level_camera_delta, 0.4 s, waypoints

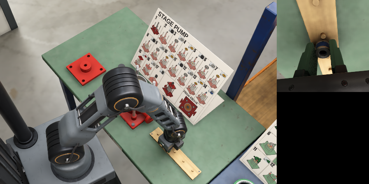R 148 1219 518, 0 100 1, 77 -1 64, 25. Base. Camera 1254, 2 85 53, 100 -2 0

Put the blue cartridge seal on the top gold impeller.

R447367577500537500475 B500500500
